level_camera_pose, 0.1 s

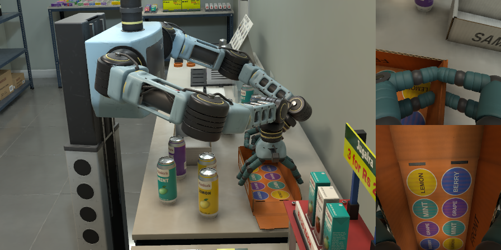R 218 657 1220, 0 100 0, -100 0 0, 112, tips 19 -83 120, 19 85 120, -19 86 119, -19 -84 120. L 168 649 1408, -76 65 -2, -13 -12 98, 0, tips 19 4 104, 19 -5 106, -19 -11 106, -19 12 105. Base. Camera 699, -1 36 93, 100 3 0
R554664555500600500400500500112t500500500i500500500m500500500r500500500 L542662602424565498487488598000t500500500i500500500m500500500r500500500 B500500500

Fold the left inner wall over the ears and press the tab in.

R555664555500600500400500500111i500499501 L542662602423564498491493599000t500495496i500512492m500508492r500491494
